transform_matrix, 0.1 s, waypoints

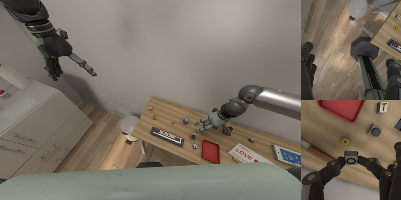R 371 -386 123, 4 4 -100, -11 99 3, 18, tips 0 -18 145, 23 82 144, 0 17 146, -23 78 145. L 489 299 464, 0 0 -100, 0 -100 0, 126, tips 0 76 145, 23 -74 147, 0 -74 147, -23 -74 147. Base. Camera 128 -5 729, 61 -3 -79, -4 -100 0
right matrix: -0.993 -0.111 0.039 0.371 -0.110 0.993 0.035 -0.386 -0.043 0.031 -0.999 0.123; gripper: 0.018; thumb: 0.000 -0.018 0.145; index: 0.023 0.082 0.144; middle: 0.000 0.017 0.146; ring: -0.023 0.078 0.145
left matrix: 1.000 0.000 -0.001 0.489 0.000 -1.000 0.001 0.299 -0.001 -0.001 -1.000 0.464; gripper: 0.126; thumb: 0.000 0.076 0.145; index: 0.023 -0.074 0.147; middle: 0.000 -0.074 0.147; ring: -0.023 -0.074 0.147
base: 0.000 0.000 0.000

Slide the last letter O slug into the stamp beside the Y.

right matrix: -0.856 -0.516 0.006 0.376 -0.514 0.854 0.077 -0.268 -0.045 0.063 -0.997 0.123; gripper: 0.003; thumb: 0.000 -0.012 0.143; middle: 0.000 0.007 0.143
left matrix: 1.000 0.000 -0.001 0.488 0.000 -1.000 -0.001 0.299 -0.001 0.001 -1.000 0.464
